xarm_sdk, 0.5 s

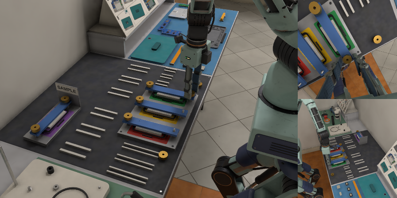R 319 -99 847, 0 -1 -100, -24 -97 1, 37. Base. Camera 129 751 1477, 30 -73 -62, -92 -38 0
arm.set_servo_cartesian([319.0, -98.6, 847.1, 179.6, 0.0, -14.0])
arm.set_gripper_position(229)
base.move(0.0, 0.0, 0.0)

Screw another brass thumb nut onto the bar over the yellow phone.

arm.set_servo_cartesian([319.0, -129.3, 872.3, 179.6, -0.1, 13.0])
arm.set_gripper_position(254)
